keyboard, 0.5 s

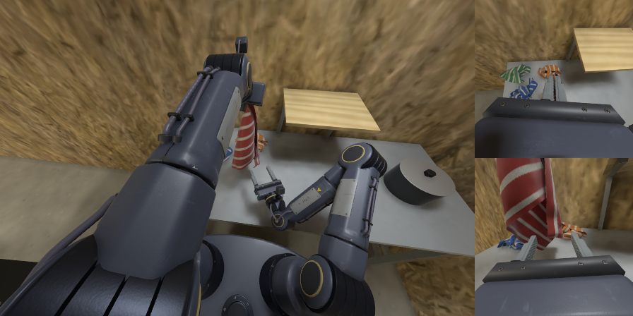R 102 595 388, -29 0 96, 96 0 29, 69. L 32 275 447, 22 64 73, 96 0 -29, 2. Base. Head 8 52. Camera 728, 0 79 61, 100 0 0

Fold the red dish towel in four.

R> a5 r1 s2 e7 L> d3 w13 x2
